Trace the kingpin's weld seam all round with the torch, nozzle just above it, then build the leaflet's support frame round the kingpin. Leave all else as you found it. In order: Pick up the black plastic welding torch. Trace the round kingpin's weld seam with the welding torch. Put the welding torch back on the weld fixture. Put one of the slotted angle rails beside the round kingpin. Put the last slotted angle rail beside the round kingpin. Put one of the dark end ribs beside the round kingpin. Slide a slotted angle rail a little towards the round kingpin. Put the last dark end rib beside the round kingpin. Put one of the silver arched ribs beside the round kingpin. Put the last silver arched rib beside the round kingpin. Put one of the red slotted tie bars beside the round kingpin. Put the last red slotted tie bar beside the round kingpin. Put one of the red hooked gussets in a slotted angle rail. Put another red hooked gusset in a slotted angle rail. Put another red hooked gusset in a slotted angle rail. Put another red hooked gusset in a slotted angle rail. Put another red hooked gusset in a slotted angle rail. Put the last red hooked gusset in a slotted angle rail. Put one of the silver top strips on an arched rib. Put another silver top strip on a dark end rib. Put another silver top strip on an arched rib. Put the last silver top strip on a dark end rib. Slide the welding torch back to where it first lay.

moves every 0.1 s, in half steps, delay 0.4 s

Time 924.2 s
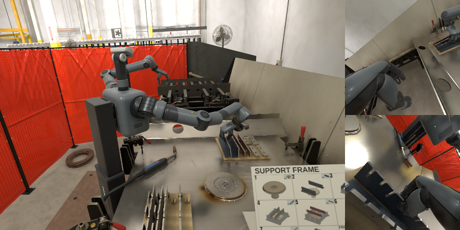C520 R587657545503596527400502505000t517539623i524555625m506555625r487540563e536599491 L479574645500600500404500472045t517484623i526422625m506423625r485422621e368552635

R481470459503526503500e489498418
R476486447505534503500e483498402
R474494438505538503500r500501499
R471494438504538505500
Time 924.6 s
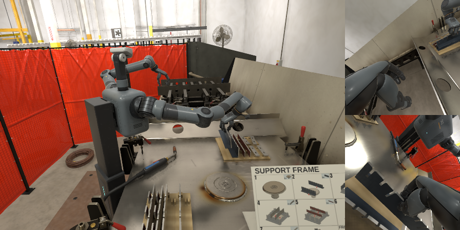C520 R587640544504596527400502507000t517539623i524555625m506555625r487540559e538592485 L479574645500600500404500472045t517484623i526422625m506423625r485422621e368552635

R471494441504538505500
R472494442505538503500e455486410
R473496439505540503500e451478413
R473494439504540505500e447458419
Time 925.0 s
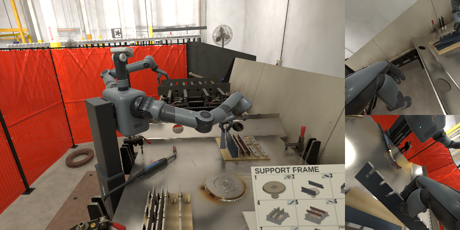C520 R583637534509596527404500529000t517539623i524555625m506555625r487542557e535592465 L479574645500600500404500472045t517484623i526422625m506423625r485422621e368552635

R473494437503538503500e445438426
R473492437504538502500e446420436
R475492443504536502500e449414452
R478492456503528503500e464430473
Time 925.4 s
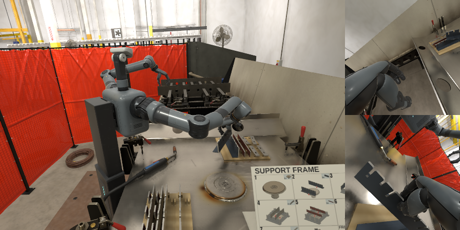C520 R578638522514596526416497555000t517539623i524555625m506555625r487542557e526589445 L479574645500600499404500472045t517484623i526422625m506423625r485422621e368552635

R482492466503522503500e468462477
R484492469501522502500e461498470
R481492459501528502500e443536454
R478490446504536502500e426546447
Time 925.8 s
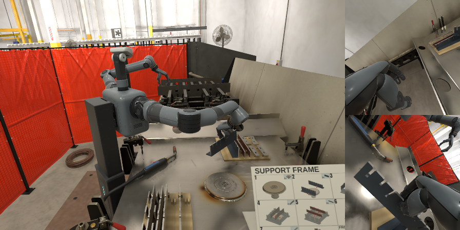C520 R573638509519595523435495576000t517539623i524555625m506555625r487542557e514573431 L479574644500600500404500472045t517484623i526422625m506423625r485422621e368552635

R474490438504540502500e416540450
R473490439501538502500e416542459
R472490445501538502500e416556469
R474492451504538502500e415560477
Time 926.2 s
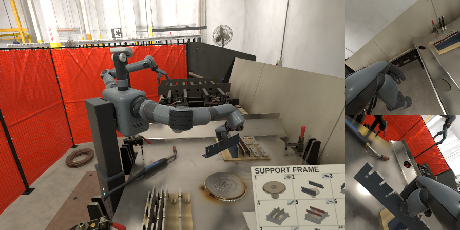C520 R569639502521596520449493586000t517539623i524555625m506555625r487542557e505572424 L479574645500600499404500472045t517484623i526422625m506423625r485422621e368552635

R478496458504538502500e424558488
R483504467503534503500e434558496
R484524474501522502500e453552503
R483546477e467536504
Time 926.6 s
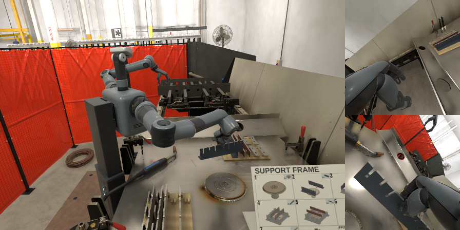C520 R565639489524596516476490597000t517539623i524555625m506555625r487542557e486582415 L479574644500600500404500472045t517484623i526422625m506423625r485422621e368552635

R488558486500502500500e485522504
R495558497t502526488m500485491r500501500e500516506
R497548503e504512505
R497532503e505508503
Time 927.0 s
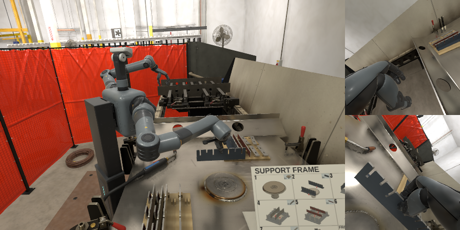C520 R561642480526596511500488599000t517539623i524555625m506555625r487542557e472594413 L479574645500600500404500472045t517484623i526422625m506423625r485422621e368552635

R496512501e501504502
hold
hold
hold
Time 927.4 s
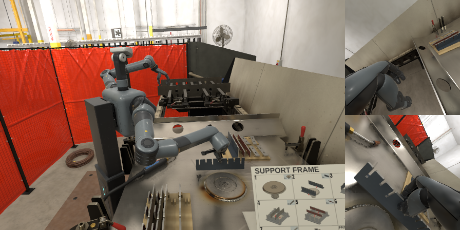C520 R561655478526596511501488599000t517539623i524555625m506555625r486543557e471598414 L479574645500600500404500472045t517484623i526422625m506423625r485422621e368552635

hold
hold
R497490503
R494488502
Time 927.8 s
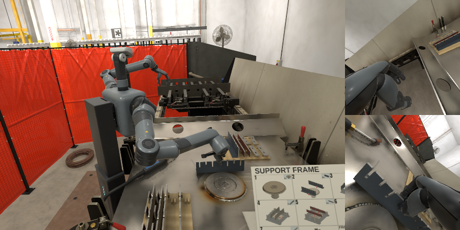C520 R560658478526596511501488599000t516539623i524555625m506555625r486543557e471599414 L479574645500600500404500472045t517484623i526422625m506423625r485422621e368552635

hold
hold
hold
hold
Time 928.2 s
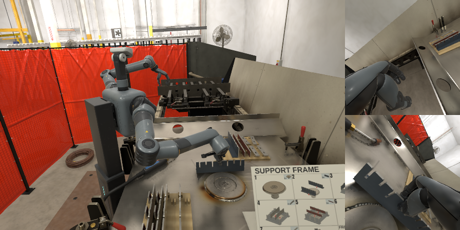C520 R560658478526596511501488599000t516539623i524555625m506555625r486543557e471599414 L479574645500600500404500472045t517484623i526422625m506423625r485422621e368552635

R504490505504500502500
R508486506507502505500
R509486508507504505500
R506486508505504503500
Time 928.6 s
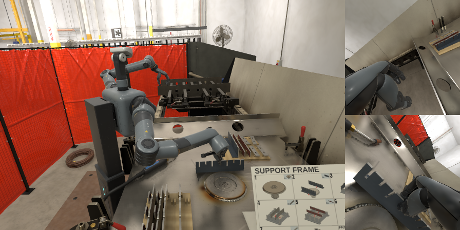C520 R560658478526596511501489599000t516539623i524555625m506555625r486543557e471599414 L479574645500600500404500472045t517484623i526422625m506423625r485422621e368552635

R502488506
hold
hold
R497504500501500502500
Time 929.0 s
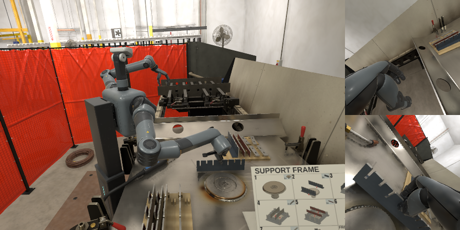C520 R562657479524596514503485599000t516539623i524555625m506555625r486543557e473600415 L479574645500600500404500472045t517484623i526422625m506423625r485422621e368552635

R497514500503500503500
R497516500
R497508500e504502502
R496504501e503498500
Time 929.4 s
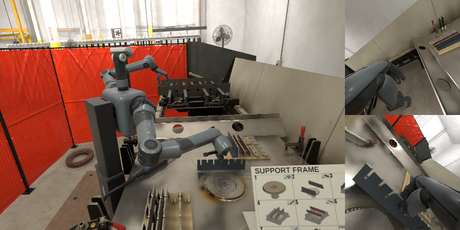C520 R563657480523596515504484599000t516539623i524555625m506555625r486543557e474600415 L479574645500600500404500472045t517484623i526422625m506423625r485422621e368552635

R496502501e503500500
Re503502500
hold
R497498500501500502500t504526488m500484490
